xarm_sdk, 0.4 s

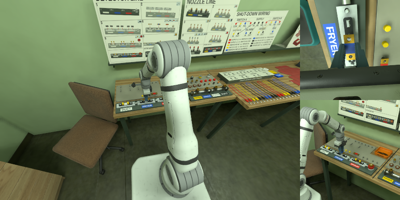R 579 81 47, 0 0 -100, 100 4 0, 19. Camera 3 138 627, 69 -11 -72, -15 -99 0
arm.set_servo_cartesian([578.5, 81.5, 47.4, 179.7, -0.1, 92.1])
arm.set_gripper_position(144)

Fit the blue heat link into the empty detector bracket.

arm.set_servo_cartesian([578.9, 82.5, 35.3, 179.7, -0.1, 92.1])
arm.set_gripper_position(0)
